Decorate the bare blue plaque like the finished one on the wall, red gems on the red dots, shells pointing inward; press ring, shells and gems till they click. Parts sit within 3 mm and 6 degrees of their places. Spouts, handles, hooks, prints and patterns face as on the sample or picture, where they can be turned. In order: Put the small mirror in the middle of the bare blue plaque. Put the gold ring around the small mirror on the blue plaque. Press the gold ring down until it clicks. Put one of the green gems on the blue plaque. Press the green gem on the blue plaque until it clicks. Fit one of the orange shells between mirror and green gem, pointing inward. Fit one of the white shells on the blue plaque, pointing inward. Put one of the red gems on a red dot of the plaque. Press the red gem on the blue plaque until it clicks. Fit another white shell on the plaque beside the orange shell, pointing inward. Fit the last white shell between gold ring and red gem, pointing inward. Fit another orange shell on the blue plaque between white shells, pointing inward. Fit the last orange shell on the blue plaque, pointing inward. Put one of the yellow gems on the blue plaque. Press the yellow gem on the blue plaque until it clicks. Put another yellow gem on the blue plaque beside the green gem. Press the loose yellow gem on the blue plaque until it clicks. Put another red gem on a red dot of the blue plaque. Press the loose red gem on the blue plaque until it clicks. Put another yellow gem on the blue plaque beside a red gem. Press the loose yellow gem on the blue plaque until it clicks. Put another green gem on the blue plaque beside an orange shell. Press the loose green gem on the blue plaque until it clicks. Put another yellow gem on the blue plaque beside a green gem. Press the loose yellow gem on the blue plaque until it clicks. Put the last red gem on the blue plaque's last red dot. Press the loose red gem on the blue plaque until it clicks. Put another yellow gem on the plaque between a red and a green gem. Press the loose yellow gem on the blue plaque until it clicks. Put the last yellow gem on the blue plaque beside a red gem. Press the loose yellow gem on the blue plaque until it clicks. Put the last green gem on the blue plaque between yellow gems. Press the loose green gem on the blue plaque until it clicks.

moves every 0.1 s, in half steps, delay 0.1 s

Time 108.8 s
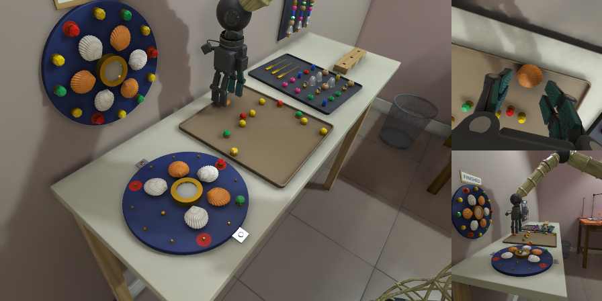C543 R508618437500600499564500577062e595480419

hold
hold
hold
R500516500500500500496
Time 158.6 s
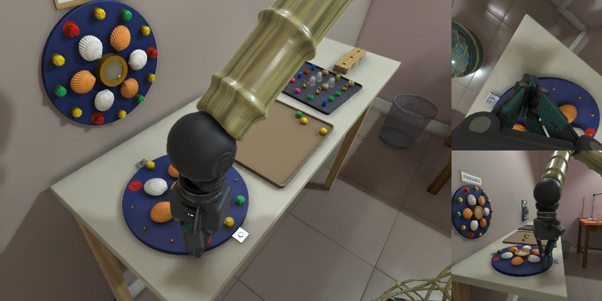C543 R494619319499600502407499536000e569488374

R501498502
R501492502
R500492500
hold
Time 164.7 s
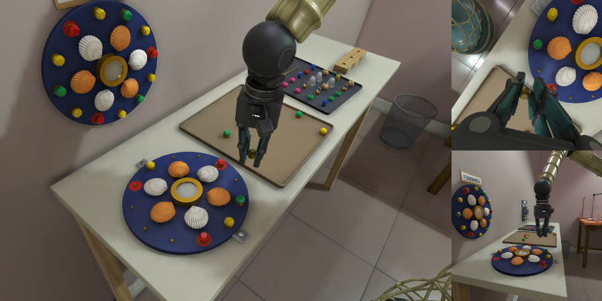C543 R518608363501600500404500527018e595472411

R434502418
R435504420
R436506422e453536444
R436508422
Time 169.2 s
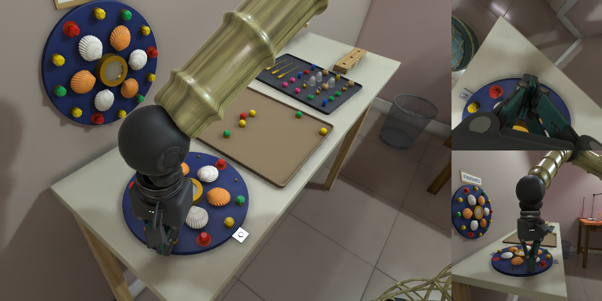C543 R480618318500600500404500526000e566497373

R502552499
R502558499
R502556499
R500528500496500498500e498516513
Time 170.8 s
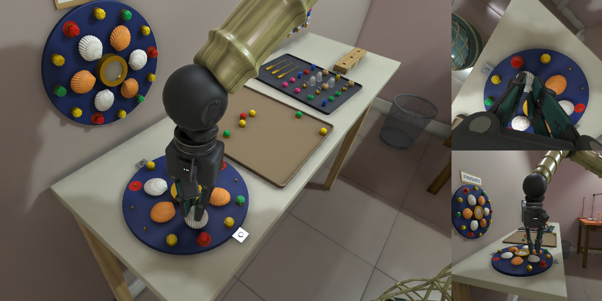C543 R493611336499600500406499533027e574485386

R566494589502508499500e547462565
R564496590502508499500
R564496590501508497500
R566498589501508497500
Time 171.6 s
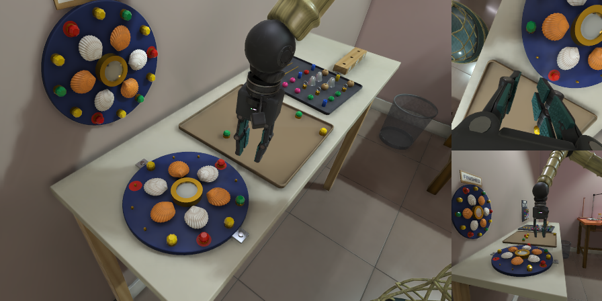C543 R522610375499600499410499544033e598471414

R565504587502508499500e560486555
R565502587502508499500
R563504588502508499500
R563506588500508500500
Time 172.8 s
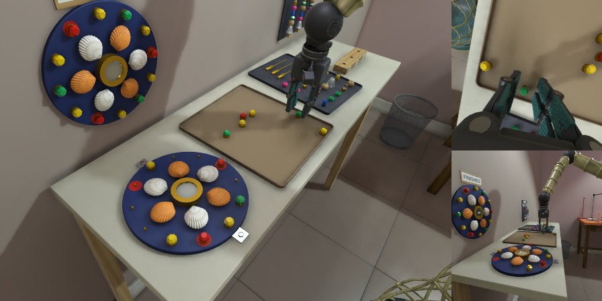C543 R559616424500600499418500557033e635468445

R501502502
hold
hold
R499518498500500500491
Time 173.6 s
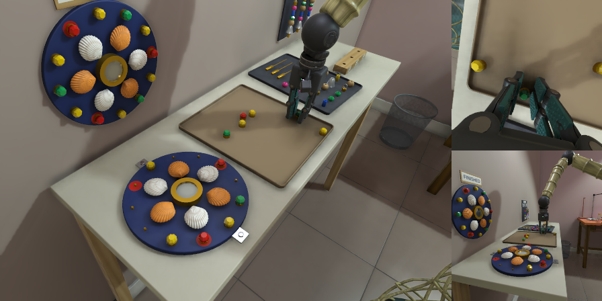C543 R559622425500600500418500558024e631471445

R501498497500500500476
hold
hold
hold
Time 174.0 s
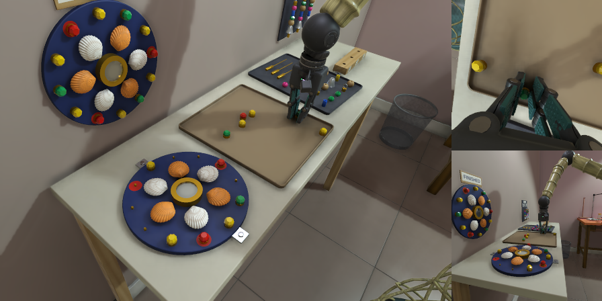C543 R559622425500600500418500558018e631471445

R500496500
R499474498
R494452494
R474446471
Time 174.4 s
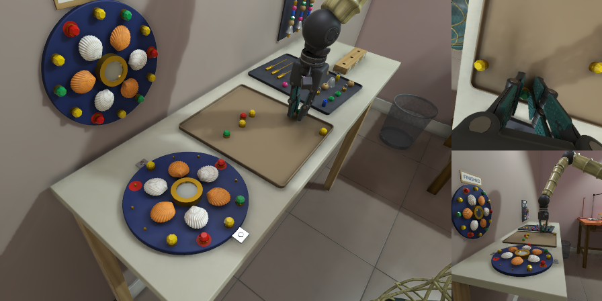C543 R559619425500600500419500558018e633470445

R449456444e473482470
R431472427e446492460
R427484420e436498454
R427488420e432500452
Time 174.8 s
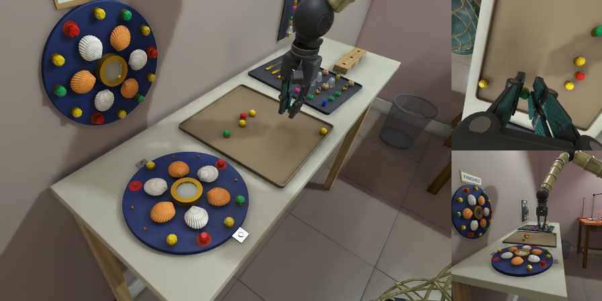C543 R547610412501600500418500558018e628466438

R426490418e432504452
R424492417e434508451
R425496419e436512447
R425496419e438514446
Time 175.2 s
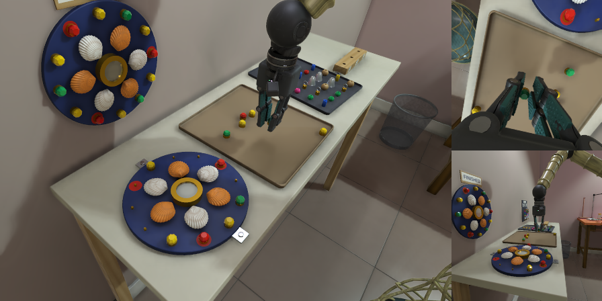C543 R531608395501600500418501558018e612467427

R426496418e438516446
R426498418e440518445
R425498419e442522444
R425500419e443526443
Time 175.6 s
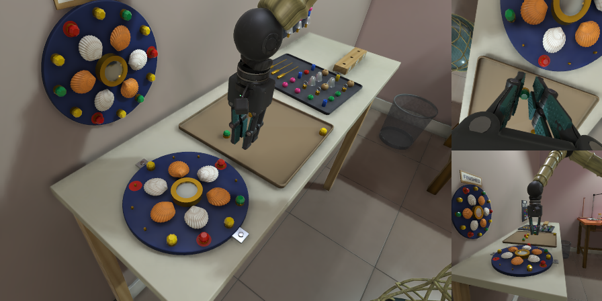C543 R514608377501600500419501558018e598471415

R427500420e445528442
R427502420e446530439
R425502419e447534438
R425504419e449538437
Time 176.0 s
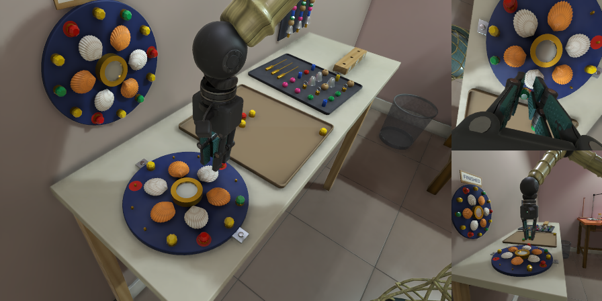C543 R498608359501600500418501558018e585477402

R427506420e451542436
R426506418e453544432
R425508419e454548430
R426512418e456554429
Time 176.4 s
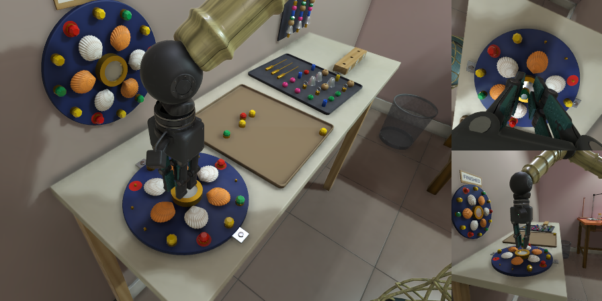C543 R481609342501600500419501558018e574487387

R429516423e458560429
R442522437e466558439
R457526454
R477526476
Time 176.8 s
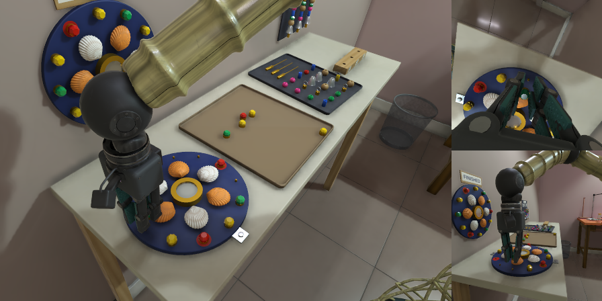C543 R467613326501600500419501558018e565500372

R493524495
R499518503
R501512502
hold
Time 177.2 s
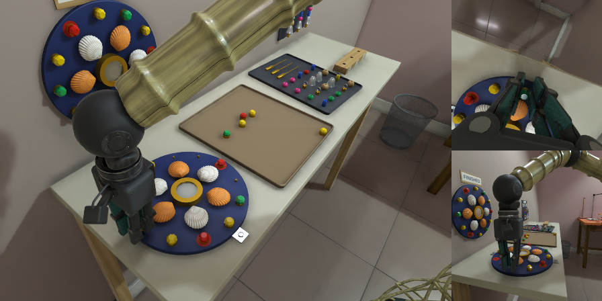C543 R465617325500600500419500558018e562505368

hold
hold
hold
R501502502
R501506502
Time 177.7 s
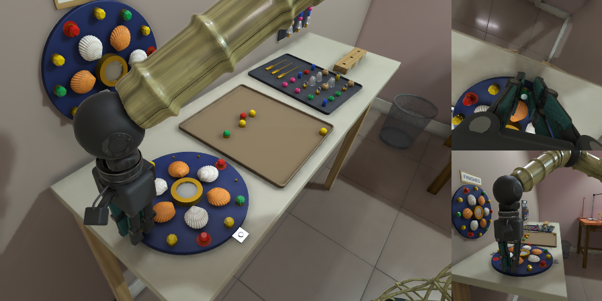C543 R465618325500600500419500558018e562506368

R502512499
R502514499
R500508500
hold
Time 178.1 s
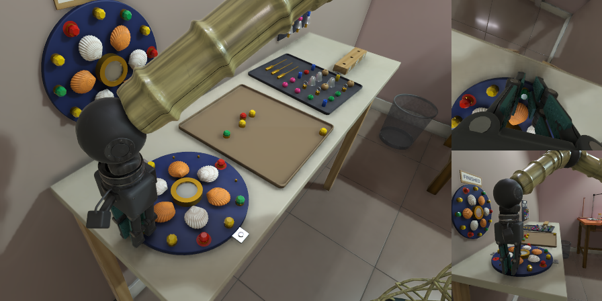C543 R466620325501600500419500558018e562507368

hold
R500504500501500502510
R500504500501500502505
hold
hold
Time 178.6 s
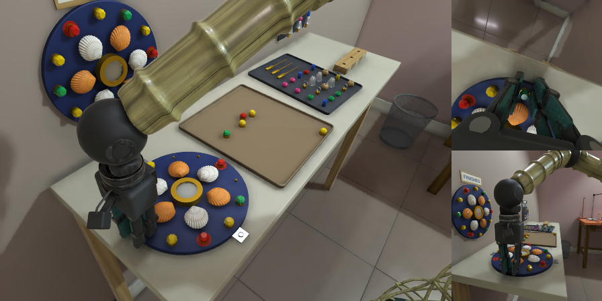C543 R466620325500600501419500558023e562507368

R500492500
R500480500
R500478500
R502488499
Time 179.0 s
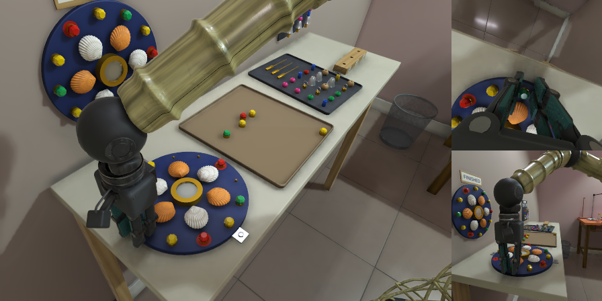C543 R465619325500600500419500558023e562505368

R502498499
hold
R500498500500500500477
hold
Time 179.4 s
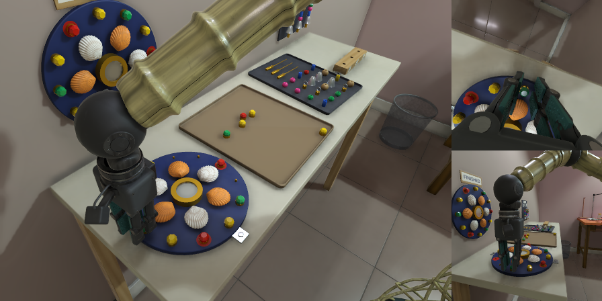C543 R465617325500600500419500558023e563504368

hold
hold
R500502500
R500506500
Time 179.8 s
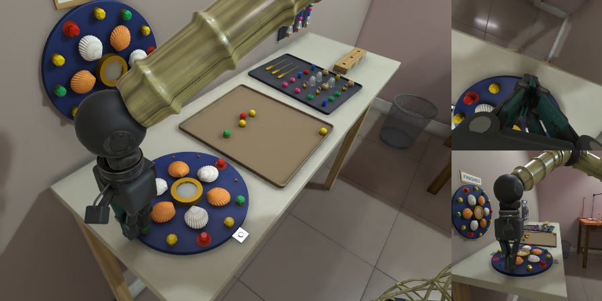C543 R465617325500600500419500558000e563504368

R502514499
R502534499
R502552499
R502558499
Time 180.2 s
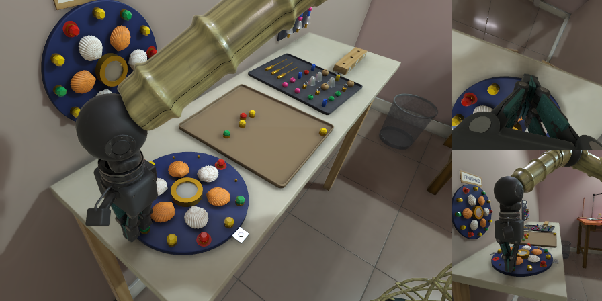C543 R465618325499600501419499558000e562505368

R502556499
R502528499496500498500e499514514
R502500499e505496520
R502492499
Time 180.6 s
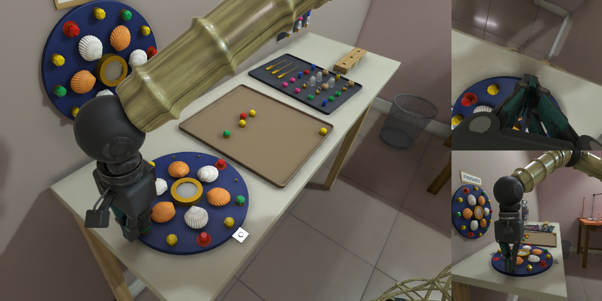C543 R465618325500600501419500558000e562506367

hold
hold
hold
hold
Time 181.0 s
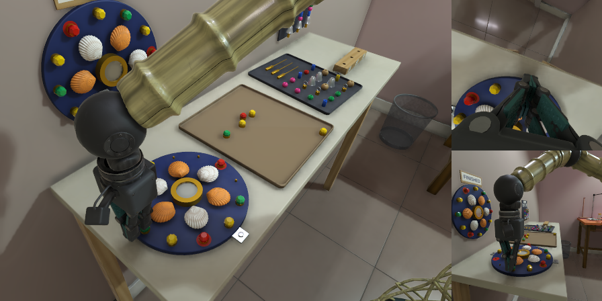C543 R466617325500600500419500558000e562505369

hold
R506484510
R514470524
R528468551
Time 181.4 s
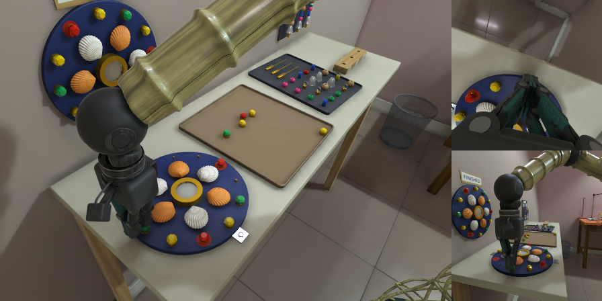C543 R466616326500600500419500558000e563504369

R541476573500500500533
R550484585
R552488588e537460575
R552490588e538466577
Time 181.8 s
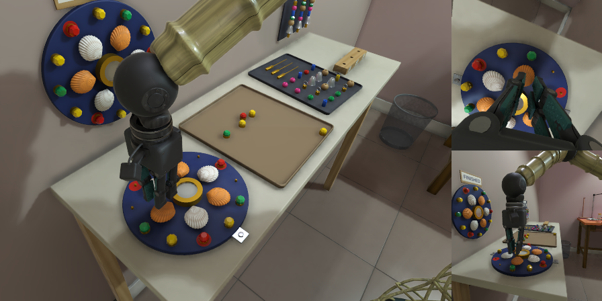C543 R476611342499600500419500558029e569493381

R552494588e540470572
R550496589e539472567
R552498588e540476565
R552498588e542478564
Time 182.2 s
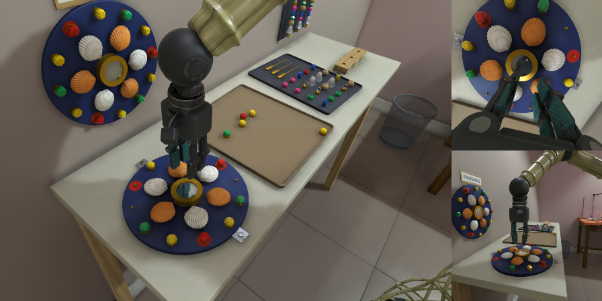C543 R487610361499600500419500558033e578486397

R552502588
R550502589
R552504588
R552506588e548490562
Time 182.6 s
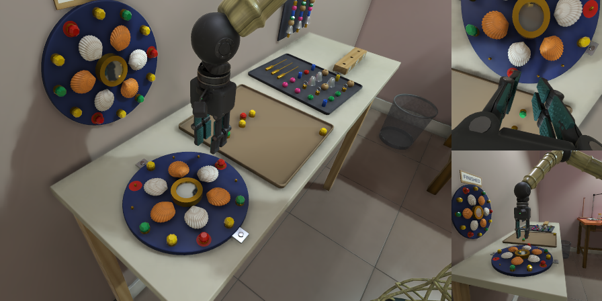C543 R499610381500600500419500558033e588481411

R552506588e548496562
R552512588e548498558
R550514585e545500553
R542516571e535504544
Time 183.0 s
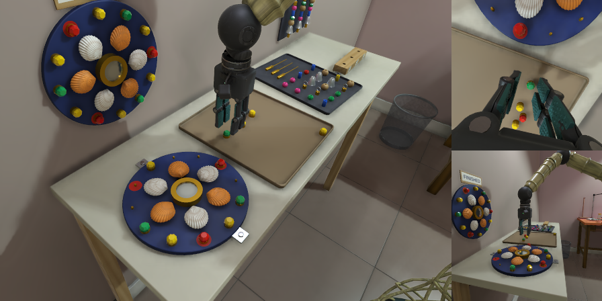C543 R510612400500600500419500558033e599480424

R531518553
R520520534
R510516517
R503508505
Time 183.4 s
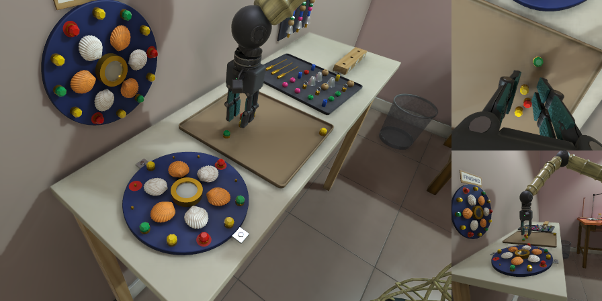C543 R516616411500600500419500558033e605481432

hold
hold
R500516500500500500491
R499532498
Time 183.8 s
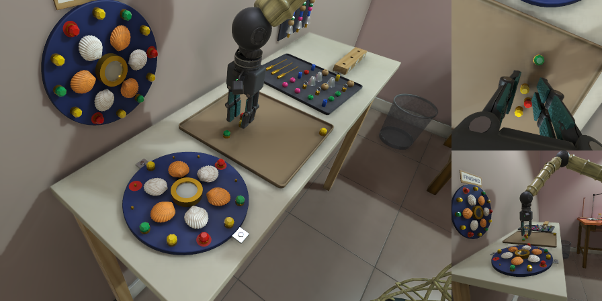C543 R516617411500600500419500558033e605482432

R499528498
R501512497
hold
R502498499
